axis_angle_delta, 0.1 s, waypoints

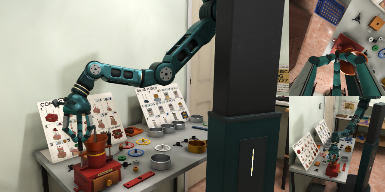R 31 572 196, 0 0 -100, 41 -91 0, 14, tips 0 -13 153, 14 8 153, -14 8 152. Base. Camera -766 576 481, 94 -29 -18, -30 -95 -2

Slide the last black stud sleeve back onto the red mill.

position: -0.2 -1.4 4.7; rotation: -0.06 0.12 0.99 0.9; gripper: 3.8; thumb: 0.0 -1.5 0.0; index: 1.3 0.7 0.0; middle: -1.3 0.7 0.0
base: 0.0 0.0 -0.1
